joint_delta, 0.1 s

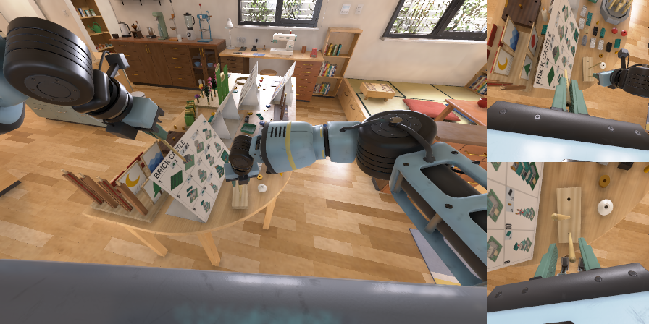R joints 103 3 -114 80 82 -61 -113, 500 37 167, 23 6 -97, 25 -97 0, 38. L joints 137 58 -107 129 86 -74 -118, 432 227 435, 52 -9 -85, -16 -99 0, 7. Torso joints 504. Base. Head 3 45. Camera 112 5 671, 70 4 -71, 5 -100 0

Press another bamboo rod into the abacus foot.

R500500500500499500501500 L500500500500500500500493 B500500500 E500499
